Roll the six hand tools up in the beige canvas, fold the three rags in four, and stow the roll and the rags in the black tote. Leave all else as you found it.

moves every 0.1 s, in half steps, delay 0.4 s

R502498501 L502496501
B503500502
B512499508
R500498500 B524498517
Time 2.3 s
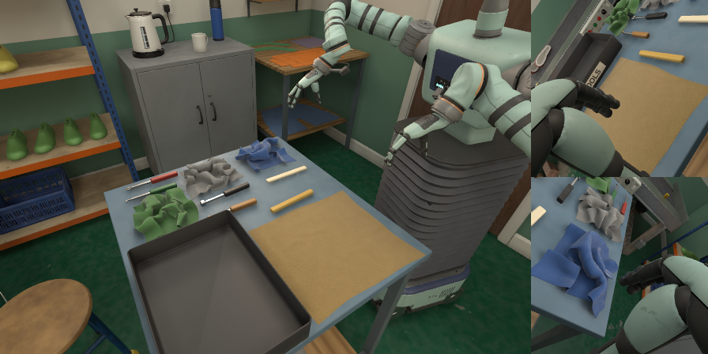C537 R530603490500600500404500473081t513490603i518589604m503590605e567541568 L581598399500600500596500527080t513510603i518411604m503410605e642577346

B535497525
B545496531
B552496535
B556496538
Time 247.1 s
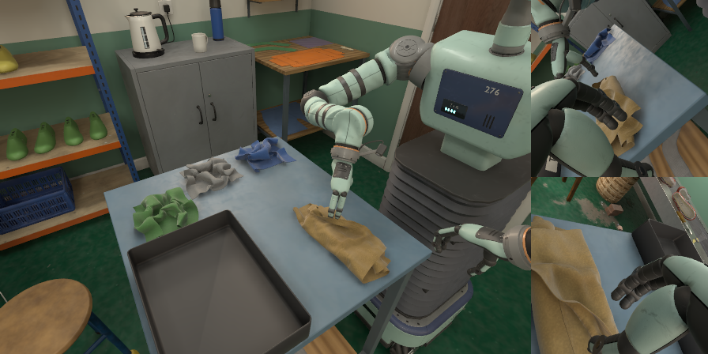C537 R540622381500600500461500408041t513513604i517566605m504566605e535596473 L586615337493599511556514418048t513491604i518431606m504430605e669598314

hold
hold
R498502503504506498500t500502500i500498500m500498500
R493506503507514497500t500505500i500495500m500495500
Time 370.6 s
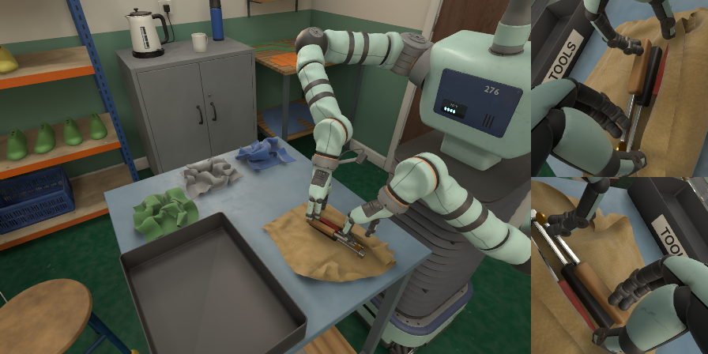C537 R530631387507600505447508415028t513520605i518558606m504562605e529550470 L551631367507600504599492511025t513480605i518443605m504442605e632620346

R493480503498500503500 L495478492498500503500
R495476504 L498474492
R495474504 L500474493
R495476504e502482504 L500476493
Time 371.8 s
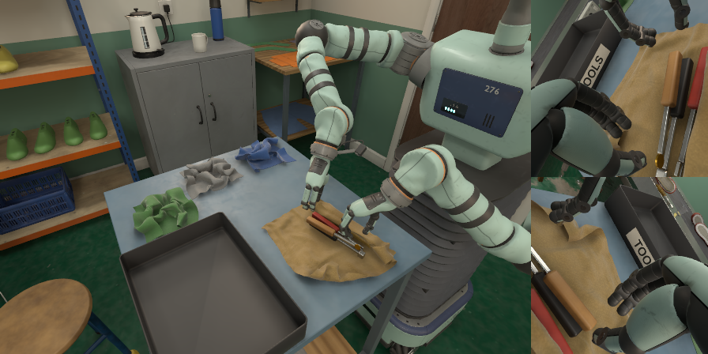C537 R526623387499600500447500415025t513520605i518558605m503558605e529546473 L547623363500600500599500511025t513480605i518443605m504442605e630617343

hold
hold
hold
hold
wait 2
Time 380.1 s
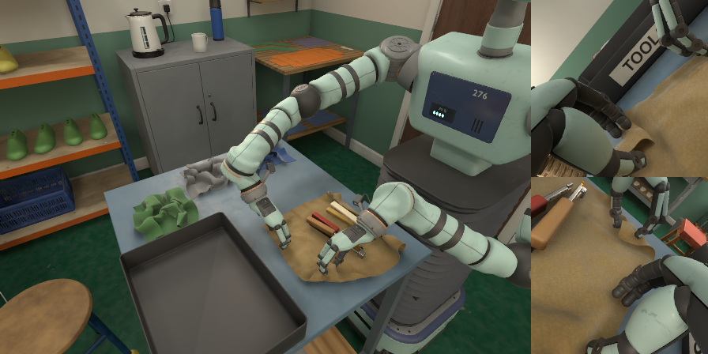C537 R503639374515599508553499415048t513509605i518569605m503570604e524582447 L531637350471594482580534549025t513480605i518443605m504442605e629627343

Rt500500499
hold
hold
hold
Rt500500501
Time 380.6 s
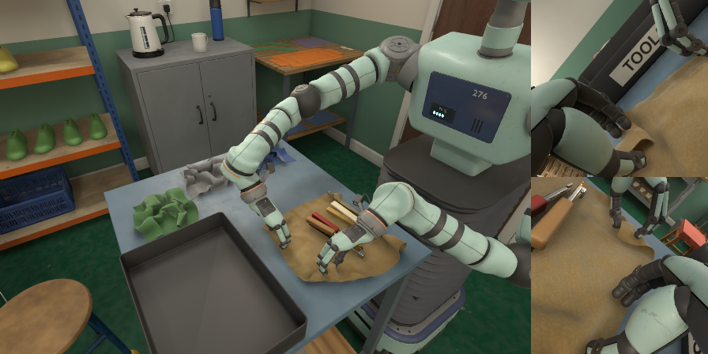C537 R503639374515599507553498415048t513509605i518569605m504569605e524582447 L531637350471594482580534549025t513480605i518443605m504442605e629627343

hold
L500498500
hold
hold
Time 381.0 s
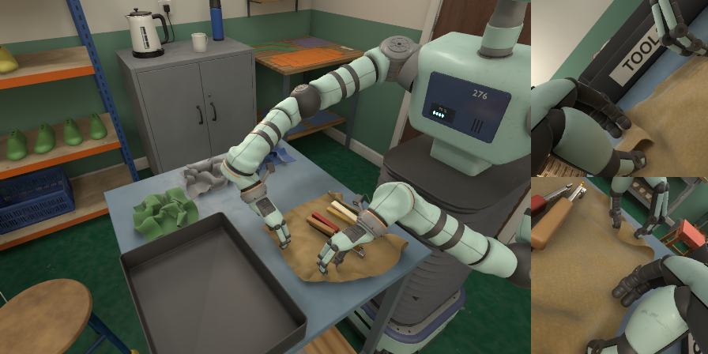C537 R503639374515599507553498415048t513509604i518569605m504569605e524582447 L531637350471594482580534549025t513480605i518443605m504442605e629627343

hold
hold
Rm500501502
Rt500500499
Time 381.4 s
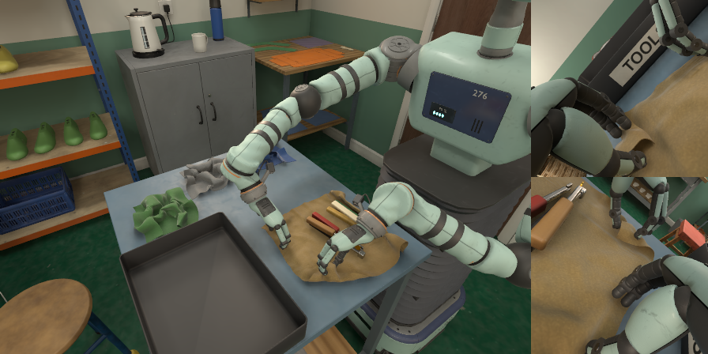C537 R503639374515599507553498415048t513509605i518569605m504569605e524582447 L531637350471594482580534549025t513480605i518443605m504442605e629627343

hold
Rm499501502
Lt500499500m500501500
R503502507503502502500m499502501 Lt500494500i500504500m500505500
R503494507502506504500t500500501
R504480505501512506500 L499496502t500495500i500505500m500505500
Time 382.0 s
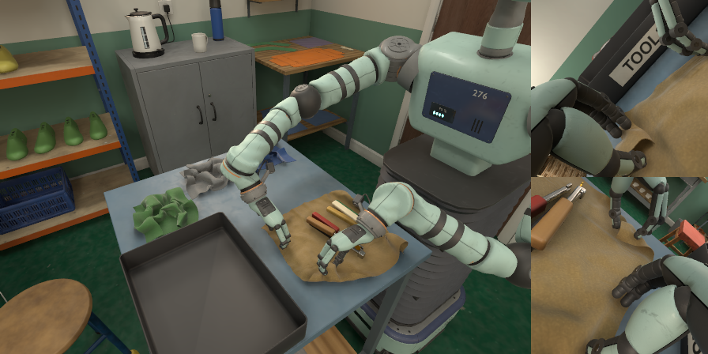C537 R503639374515599507553498415048t513509604i518569605m504569605e524582447 L531637350471594482580534549025t513480605i518443605m504442605e629627343

R507464504499516509500 Lt500495500i500505500m500505500
R509454508498522511500m501499499 Lt500495500i500505500m500505500
R513454513498526511500 Lt500495500i500505500m500505500
R517462515499528509500 Lt500495500i500505500m500505500
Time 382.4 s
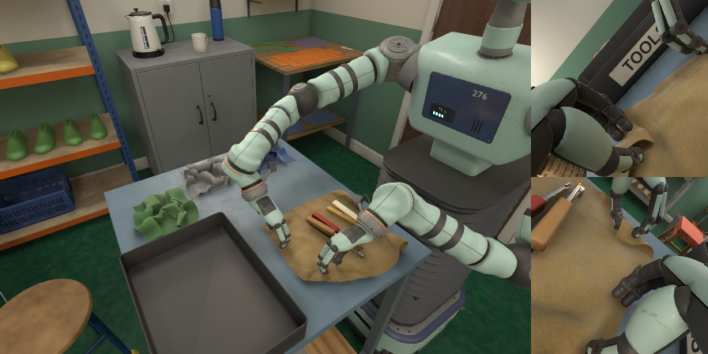C537 R503638375514599507550499413049t513509604i518569605m503571606e523582449 L531637350471594482580534549016t513475605i518446605m504446605e629627343

R519474519499530506500 Lt500495500i500505500m500505500
R518480521498532503500 Lt500495500i500505500m500505500
R519482522498530503500 Lt500494500i500506500m500506500
R521482520500530504500e495462535 Lt500494500i500506499m500506500
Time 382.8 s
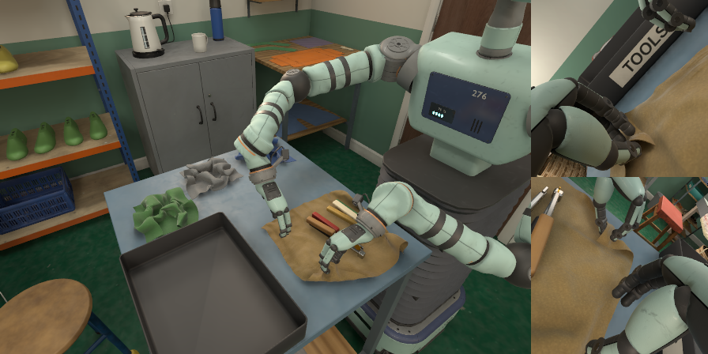C537 R505629377507600504534502406048t513509605i518569605m504570606e518576461 L531637350471594482580534549005t513469605i518452605m504452605e629627343

R521482520500530504500 Lt500494499i499504499m500502499
R521482520498528503500 Lt501485495i499510496m500506497
R518484516498524503500 Lt502477491i498515493m501509495
R513488513499518502500 Lt503473489i497517492m501510495
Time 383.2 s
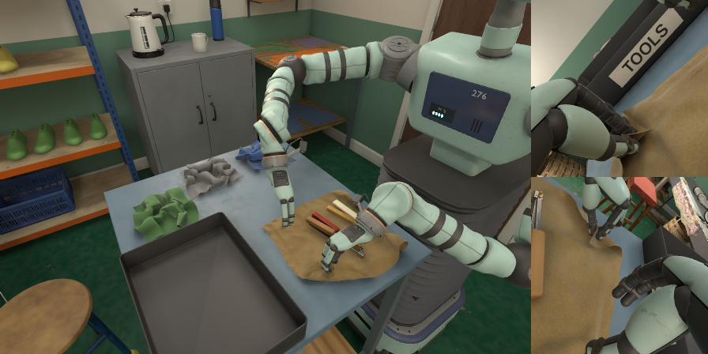C537 R508626381503600502511501401048t513509605i518569605m504570605e516569473 L531637350471594482580534549000t513466606i518456606m504458606e629627343

R509490508499512502500 L503498499
R507496504500508500500
R503498502
hold
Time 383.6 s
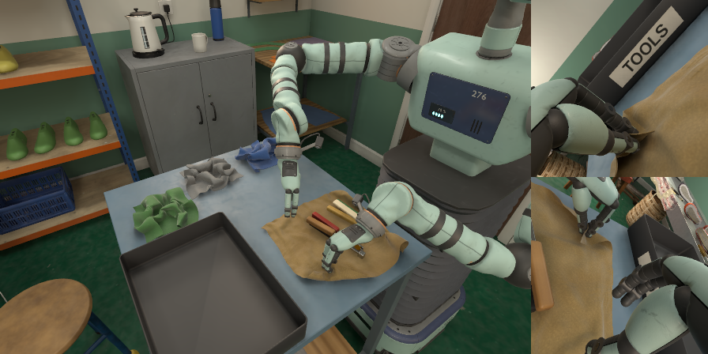C537 R512622385500600500491500400048t513509605i518569605m504570605e515562479 L531637350471594482580534549000t513465606i519457606m505460606e628627343

hold
hold
hold
hold
hold
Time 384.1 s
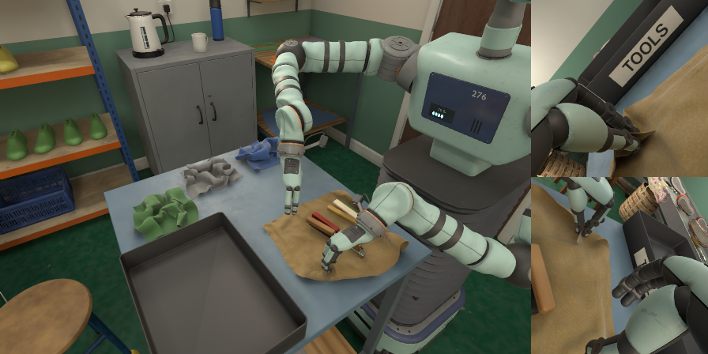C537 R513622386500600499486500401048t513509605i518569605m504570605e516561480 L531637350471594482580534549000t514464606i520457606m506460606e629627343

R507496500502506501500 L502492497502502497500
R513496501502514501500 L503486492504506493500
R519498503500522500500 L502480489506512490500e490480475
R524498503500528500500 L501476484506516487500
R529498502500530500500 L499478478507518485500
R532496501500530500500 L497482475509520482500
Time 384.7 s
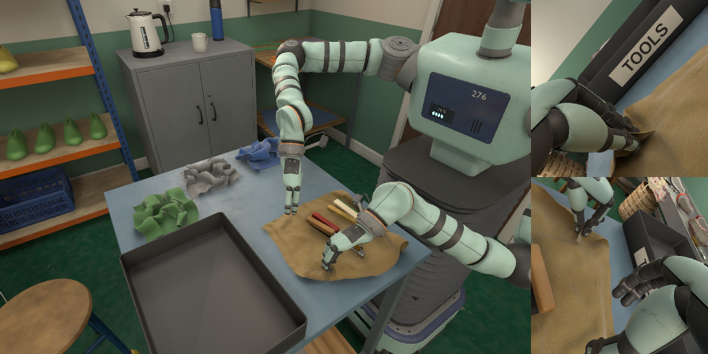C537 R513622386500600500484500401048t513509605i518569605m504570605e516560480 L531637349472594483581533549000t514464606i520457606m506460606e628627343

R536496499500530500500 L493488470507520481500
R540498499500530500500 L493494465508522479500
R540498499500530500500 L495500464507522478500
R538496500500530500500 L492506467507520478500
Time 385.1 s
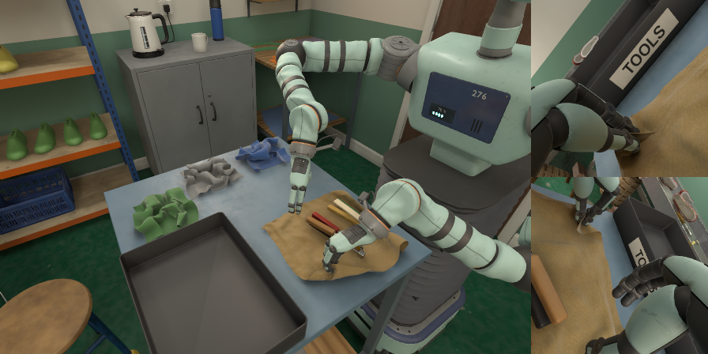C537 R518622386500600500465500406048t513509605i518569605m504570605e515560479 L531633346480597490588523541000t514464606i520457606m506460606e626622337

R534496502500528500500 L493512470507518478500
R531496503500524500500 L494514475505518477500
R524498503500518500500 L496512483503514481500
R518498502500512500500 L497506489503508488500
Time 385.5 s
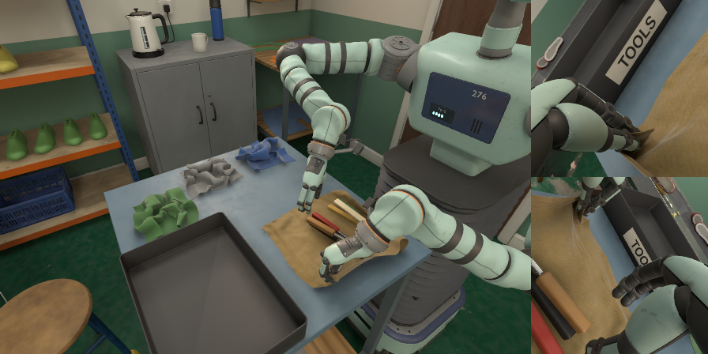C537 R526622386500600500445500417048t513509605i518569605m504570605e515561475 L529632339495600498596506527000t514464606i520457606m506460606e622615330

R509496501502506501500 L500500496501504494500
hold
hold
hold
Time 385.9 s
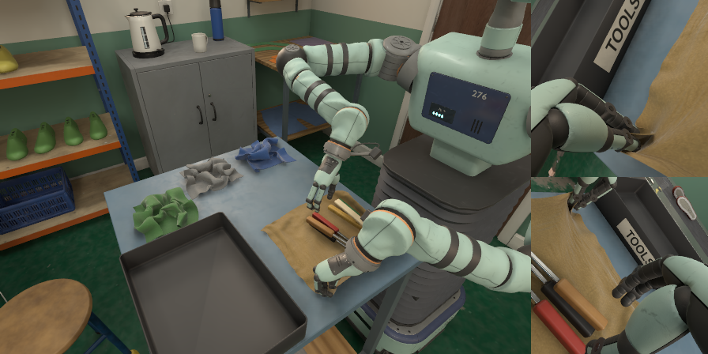C537 R532622386500600500430500429048t513509605i518569605m504570605e516561468 L528636333512599502598487513000t514464606i520457606m506460606e616608328

hold
hold
hold
R511500502500504500500t500504500i500495500m500495500
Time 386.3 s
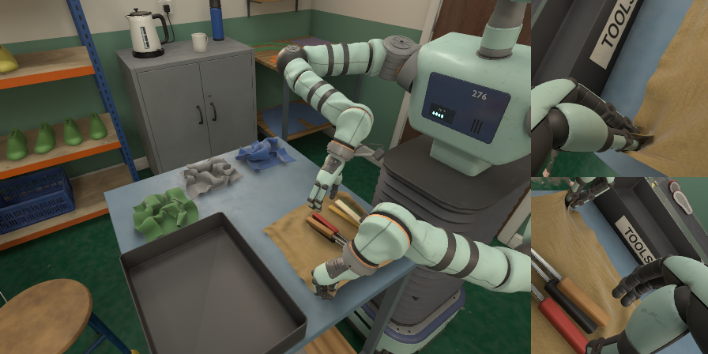C537 R533622386500600500428500430048t513509605i518569605m504570605e516561467 L528636333514599502598486512000t514464606i520457606m506460606e616608328

R519502503500506500500
R528504504500508500500t500504500i500495500m500495500
R537506505500510500500t500502500i500499500m500499500
R545508504500512500500t500508498i500495499m500497499
R552510507500514500500t500502500i500499500m500499500
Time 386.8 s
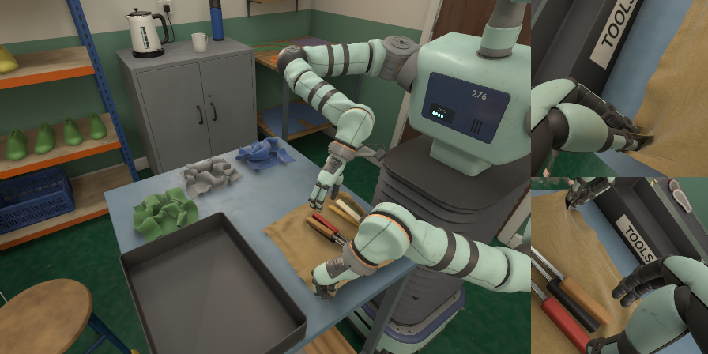C537 R534622386500600500427500432044t513511605i518567605m504568606e516561467 L528636333514599502598486512000t514464606i520457606m506460606e616608328

R555510506499516502500e511500448
R555510506500516500500
R548508506500514500500t500499500i500501500
R539506506500512500500
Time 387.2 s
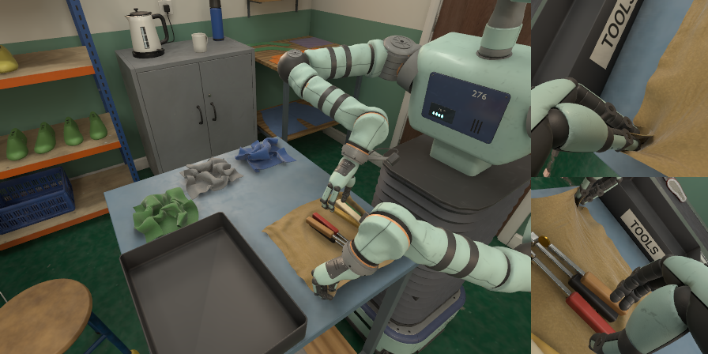C537 R542625387500600500422500438034t513517604i518562605m504564605e516562461 L528636333514599502598486512000t514464606i520457606m506460606e616608328

R527504505500508500500
R518502504500504500500
hold
hold
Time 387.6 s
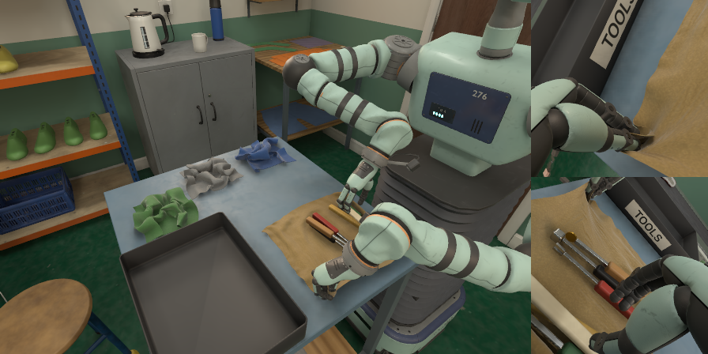C537 R553627389499600500415499447036t513515605i518563605m504564605e519562450 L528636333514599502598486512000t514464606i520457606m506460606e616608328

hold
hold
hold
hold
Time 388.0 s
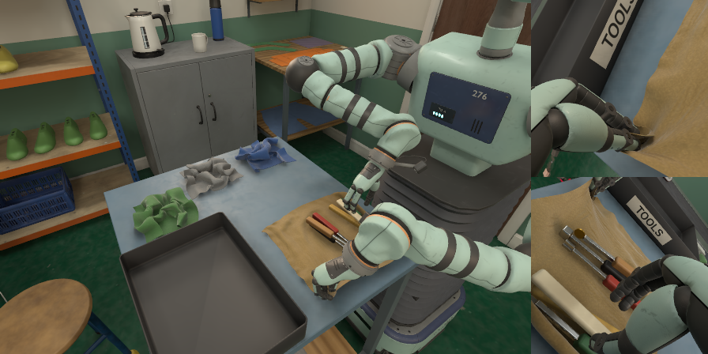C537 R556628389499600500414499450036t513515605i518564605m504564605e521562445 L528636333514599502598486512000t514464606i520457606m506460606e616608328

hold
R504506500t500501500m500499500
R504514500t500507499i500496500m500497499
R503522502t500502500i500498500m500497500
R503526502t500506499i500497499m500498499
R502522501500502500500t500499500i500500501m500499500
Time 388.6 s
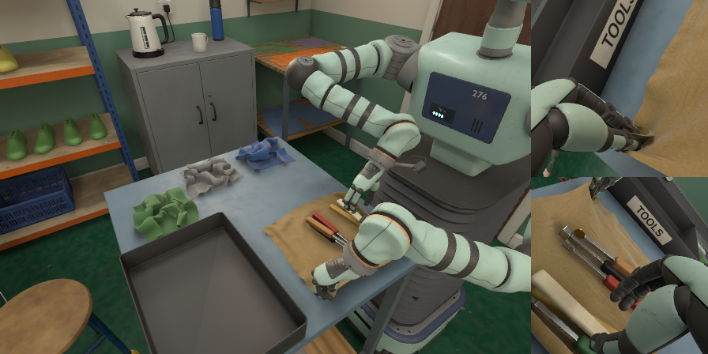C537 R556628389500600500414500450036t513515605i518564605m504564605e521562445 L528636333514599502598486512000t514464606i520457606m506460606e616608328

R502514501i500500501
R502506501500500500500
hold
hold
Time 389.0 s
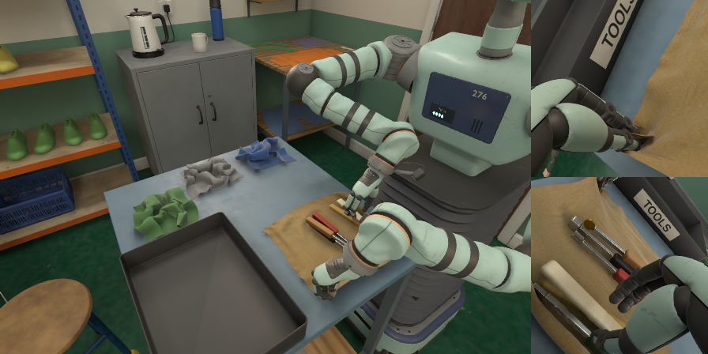C537 R556634389500600500414500450028t513520604i518560605m504561605e522566445 L528636333514599502598486512000t514464606i520457606m506460606e616608328

R503498502t500502500i500495499m500498500
Rt500504500i500493499m500496500
Rm500496500
Rt500504500i500496500m500496500
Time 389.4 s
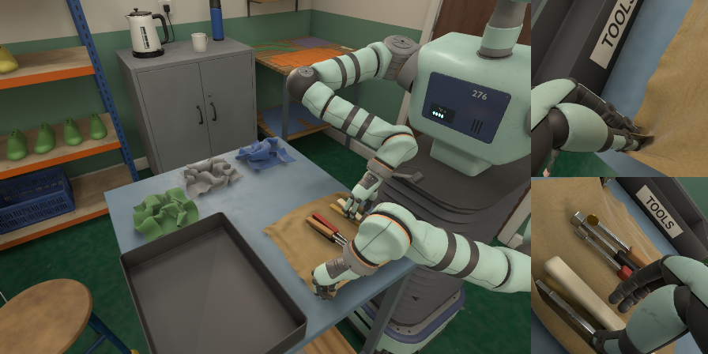C537 R556635389500600500413500450030t513518604i518561606m504561605e522568445 L528636333514599502598486512000t514464606i520457606m506460606e616608328

Ri500496500m500496500
Rt500499500i500496500m500496500
Ri500495500m500496500
Ri500496500m500495500
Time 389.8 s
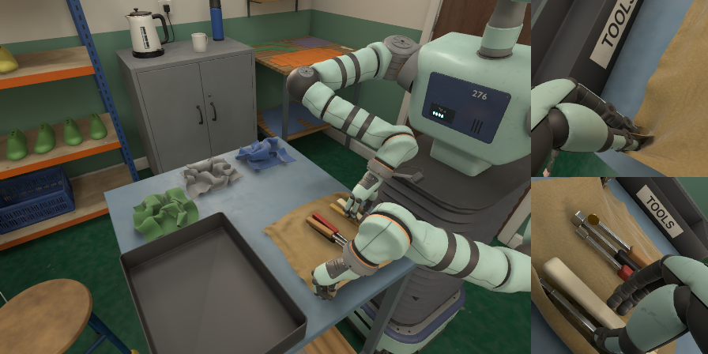C537 R557636389500600500413500450022t513521604i518555605m504557605e522568444 L528636333514599502598486512000t514464606i520457606m506460606e616608328

Ri500495500m500495500
Ri500495500m500495500
Rm500497500
Rt501509498i500497498m500499499
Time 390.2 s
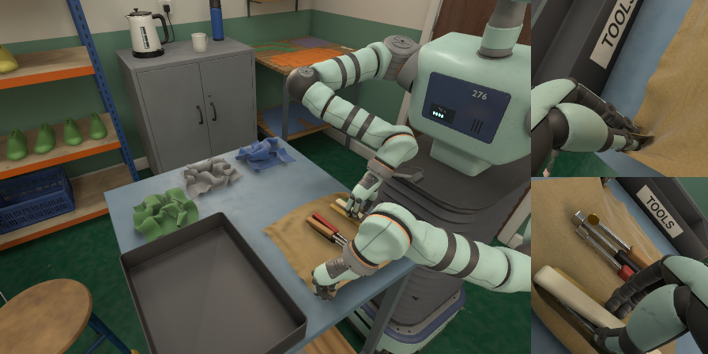C537 R557635389500600500413500450018t513520604i518550605m504552605e522568444 L528636333514599502598486512000t514464606i520457606m506460606e616608328

Rt501518496i499493496m500498498
Rt502522494i499490495m500496497
Rm500495497
Ri499487495m500493497
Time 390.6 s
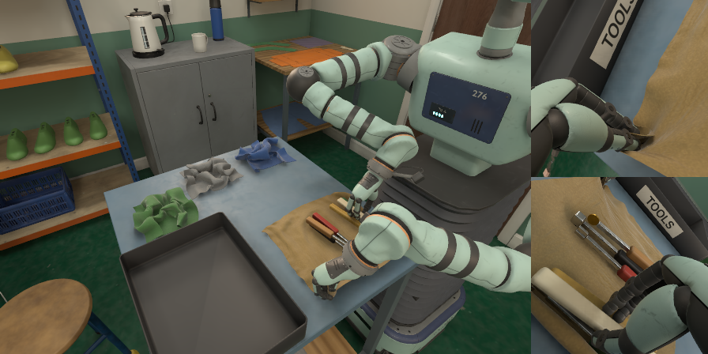C537 R557635389500600500413500450016t513518605i518546606m504548606e522568444 L528636333514599502598486512000t514464606i520457606m506460606e616608328

hold
Rm500494498
hold
R502496501
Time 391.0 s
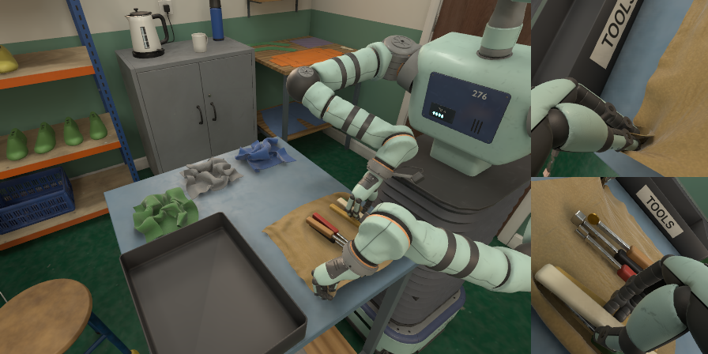C537 R557636389500600500413500450013t513522604i518547605m504549605e522568444 L528636333514599502598486512000t514464606i520457606m506460606e616608328

R500488500
R497480498500498500500
R490476496500496500500
R484474492500494500500
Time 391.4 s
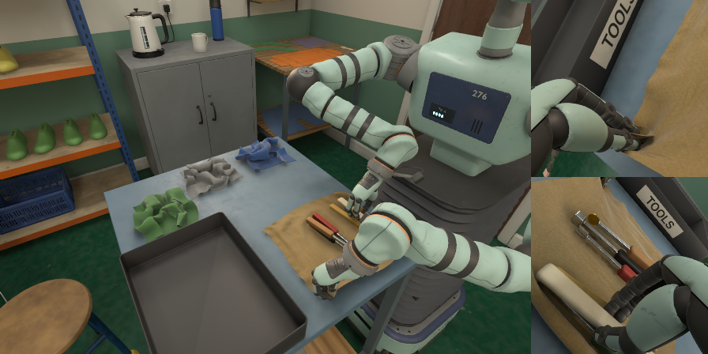C537 R557635389500600500413500450013t513522604i517547605m503548605e522568444 L528636333514599502598486512000t514464606i520457606m506460606e616608328

R472482487500494500500
R461492483500494500500
R455496481500492500500
R455498481499492502500t501519494
